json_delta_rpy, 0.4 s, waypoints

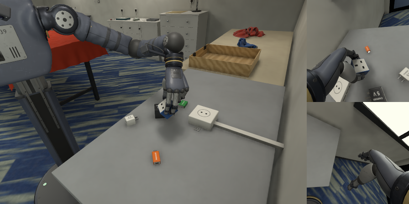R 509 2 269, 0 0 -100, 100 0 0, 96, tips 15 -12 123, 21 106 124, 4 106 125, -13 107 122, -28 104 102. L 487 424 109, -7 -18 -98, -92 39 0, 46, tips 15 -16 124, 24 -76 125, 7 -76 125, -10 -42 56, -22 -42 51. Camera 889 145 449, -73 41 -55, 53 85 -6

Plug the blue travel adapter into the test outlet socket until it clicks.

{"right": {"position": {"x": -0.1, "y": 0.0, "z": 0.0}}, "left": {"position": {"x": 23.3, "y": 81.8, "z": 1.2}, "rotation": {"roll": -15.4, "pitch": 6.4, "yaw": 18.3}, "grip": 0.33, "thumb": {"thumb_x": 2.9, "thumb_y": -36.1, "thumb_z": -10.2}, "index": {"index_x": -1.8, "index_y": 19.5, "index_z": -4.2}, "middle": {"middle_x": -0.6, "middle_y": 18.4, "middle_z": -5.4}, "ring": {"ring_x": -0.2, "ring_y": -0.2, "ring_z": -0.2}, "little": {"little_x": 0.4, "little_y": 0.0, "little_z": -0.1}}}
